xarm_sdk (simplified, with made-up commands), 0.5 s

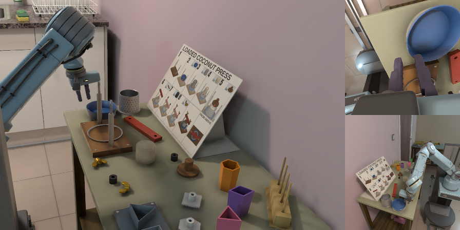R 505 -358 80, 1 -16 -99, 4 -99 16, 20. Camera -684 -166 612, 81 -39 -44, -39 -92 8
arm.set_servo_cartesian([505.4, -357.7, 80.0, 171.1, 0.0, 2.5])
arm.set_gripper_position(231)

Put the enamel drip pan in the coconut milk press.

arm.set_servo_cartesian([506.7, -359.9, 76.9, 171.1, 0.0, 1.0])
